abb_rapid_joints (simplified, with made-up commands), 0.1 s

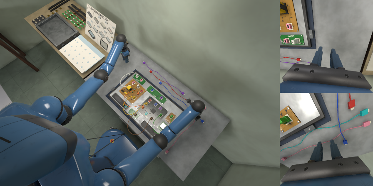R joints 5 47 65 -8 -113 97, 671 -292 82, -2 -12 -99, 97 -26 1, 28. L joints 20 62 42 3 -110 -31, 676 423 120, -7 -9 -99, 19 98 -10, 28. Torso joints 573. Base. Camera 268 -243 1155, 24 32 -92, 71 -70 -6
T_ROB_R: MoveAbsJ [4.7,47.2,64.8,-7.6,-112.5,97.3], v10, fine, tool0;
T_ROB_R: g_MoveTo 27.7;
T_ROB_L: MoveAbsJ [20.3,62.0,42.0,3.4,-109.7,-30.6], v10, fine, tool0;
T_ROB_L: g_MoveTo 27.9;
Set_torso [573.0];
Set_base [0.0,0.0,0.0];

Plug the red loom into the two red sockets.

T_ROB_R: MoveAbsJ [4.7,47.3,64.7,-7.6,-112.5,97.3], v100, fine, tool0;
T_ROB_L: MoveAbsJ [20.3,62.2,41.6,3.4,-109.5,-30.6], v100, fine, tool0;
Set_base [18.0,0.0,0.0];
